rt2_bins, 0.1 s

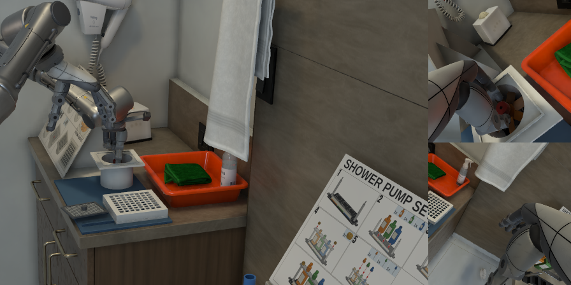R 553 -294 362, 0 0 -100, 100 0 0, 104, tips 9 -10 133, 25 112 135, 7 113 135, -11 113 131. L 756 195 88, 0 -1 -100, -12 -99 1, 15, tips 15 -28 134, 17 -73 135, 7 -46 77, -11 -44 69. Base. Camera 292 -1726 818, 35 88 -32, 93 -35 6

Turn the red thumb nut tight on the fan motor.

0 128 128 128 128 128 128 0 128 128 128 128 128 128 128 128 128 128 128 128 128 128 128 128 128 132 216 128 128 128 128 128 128 128 128 128 128 128 128 128 128 128
